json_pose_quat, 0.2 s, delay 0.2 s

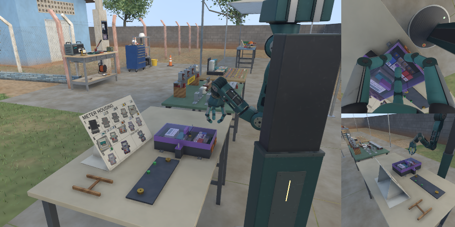R 300 204 159, 8 -1 -100, -100 6 -8, 34, tips 0 -26 152, 22 12 153, -22 13 152. Base. Camera -931 496 646, 94 -3 -34, -3 -100 0
{"arm": {"position": [0.300, 0.204, 0.159], "rotation": [0.023, -0.684, 0.728, -0.030], "gripper": 0.034, "thumb": [0.000, -0.026, 0.152], "index": [0.022, 0.012, 0.153], "middle": [-0.022, 0.013, 0.152]}, "base": [0.000, 0.000, 0.000]}

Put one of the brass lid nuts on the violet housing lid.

{"arm": {"position": [0.302, 0.204, 0.158], "rotation": [0.022, -0.684, 0.728, -0.029], "index": [0.022, 0.012, 0.152], "middle": [-0.021, 0.012, 0.152]}, "base": [0.003, 0.000, 0.033]}
